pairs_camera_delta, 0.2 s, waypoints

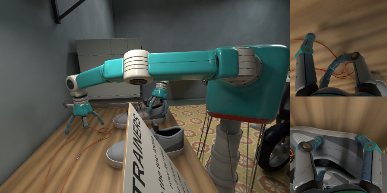R 55 82 759, -23 97 -1, 81 19 -56, 92, tips 0 -57 123, 59 0 123, 0 48 123, -54 0 123. L -276 144 652, 1 95 32, -50 -28 82, 0, tips 0 4 112, 76 0 121, 0 -5 112, -78 0 121. Base. Camera 364, -3 -95 -30

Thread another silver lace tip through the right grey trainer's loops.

R: position x=-1 y=+1 z=+0 rotation rx=-0.4 ry=+0.4 rz=-0.1 grip=-14 thumb thumb_x=+0 thumb_y=+36 thumb_z=-5 index index_x=-47 index_y=-13 index_z=-8 middle middle_x=-4 middle_y=-34 middle_z=-8 ring ring_x=+48 ring_y=-12 ring_z=-14 | L: position x=+1 y=+1 z=+0 rotation rx=+0.2 ry=+0.0 rz=+0.0 thumb thumb_x=+0 thumb_y=-18 thumb_z=-19 index index_x=+0 index_y=+0 index_z=+0 middle middle_x=+0 middle_y=+26 middle_z=-28 ring ring_x=+3 ring_y=+0 ring_z=+1 | base forward=+0 left=+0 turn_left=-0.1
